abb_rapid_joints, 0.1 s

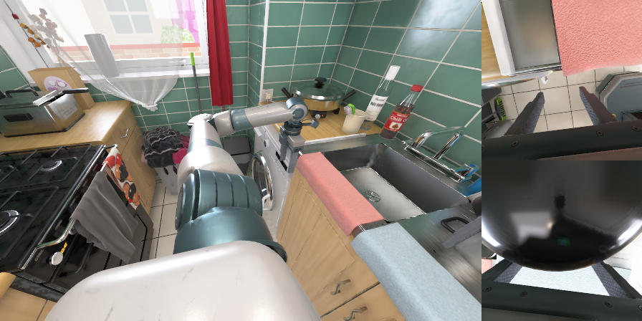R joints 93 4 -83 82 92 -97 78, 602 86 977, 0 0 -100, 0 -100 0, 128. L joints -23 76 32 112 80 -100 15, 404 607 884, 5 0 -100, 0 -100 0, 76. Torso joints 654. Camera 74 86 1390, 17 75 -64, 98 -22 0
T_ROB_R: MoveAbsJ [92.7,3.9,-83.1,82.0,91.7,-97.4,78.4], vmax, fine, tool0;
T_ROB_R: g_MoveTo 128.0;
T_ROB_L: MoveAbsJ [-22.7,75.5,31.9,112.5,80.0,-100.1,14.5], vmax, fine, tool0;
T_ROB_L: g_MoveTo 76.3;
Set_torso [654.3];

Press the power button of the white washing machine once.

T_ROB_L: MoveAbsJ [-25.8,62.8,42.7,115.2,70.8,-97.2,5.5], vmax, fine, tool0;
T_ROB_L: g_MoveTo 36.3;
